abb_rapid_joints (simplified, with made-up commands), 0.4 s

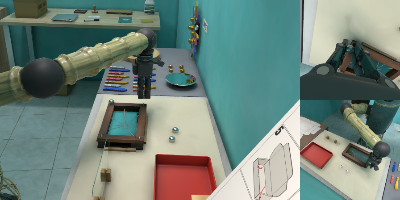R joints 111 8 78 70 -68 -89 -129, 835 135 105, 0 0 -100, 15 -99 0, 22. Torso joints 407. Base. Camera 866 -1094 694, 0 89 -45, 100 2 3
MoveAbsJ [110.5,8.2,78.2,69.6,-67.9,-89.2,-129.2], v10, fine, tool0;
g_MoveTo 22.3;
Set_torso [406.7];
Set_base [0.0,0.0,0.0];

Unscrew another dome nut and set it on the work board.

MoveAbsJ [112.9,3.0,73.8,65.6,-63.4,-86.5,-82.5], v150, fine, tool0;
g_MoveTo 14.3;
